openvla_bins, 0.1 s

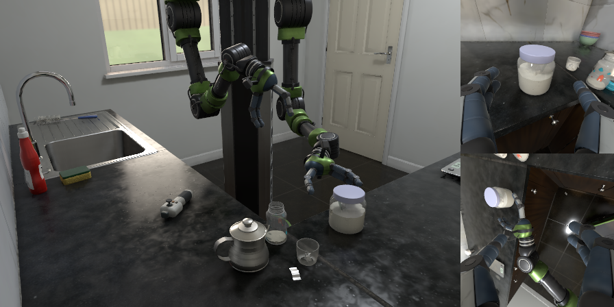R 133 -110 1033, 28 96 -1, -72 22 66, 100, tips 0 -59 145, 12 58 147, -12 58 146. L 290 96 941, 14 52 -85, -99 8 -11, 120, tips 0 69 145, 12 -68 147, -12 -68 147. Camera 516, -4 -93 -36

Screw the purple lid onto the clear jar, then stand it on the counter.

128 128 128 128 128 128 202 128 128 128 128 128 128 128 128 128 127 124 130 128 128 128 244 128 128 128 128 128 128 128 128 128
